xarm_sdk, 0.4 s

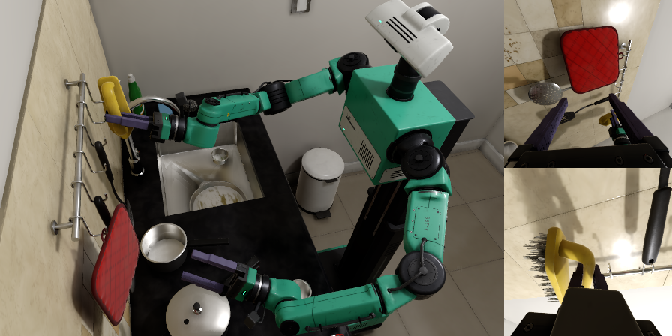R 771 -82 1405, 94 -13 32, 2 94 33, 17. L 644 257 1237, 86 -41 30, -34 0 94, 80. Camera 641 665 2015, -19 -63 -75, -97 25 3
right.set_servo_cartesian([770.9, -82.5, 1404.6, 46.4, 62.7, 41.9])
right.set_gripper_position(182)
left.set_servo_cartesian([644.3, 257.4, 1236.7, 72.1, -8.1, 67.1])
left.set_gripper_position(850)

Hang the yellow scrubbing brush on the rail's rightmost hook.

right.set_servo_cartesian([795.6, -81.5, 1397.5, 46.5, 62.8, 42.1])
right.set_gripper_position(0)
left.set_servo_cartesian([643.4, 257.3, 1237.3, 72.0, -8.2, 67.0])
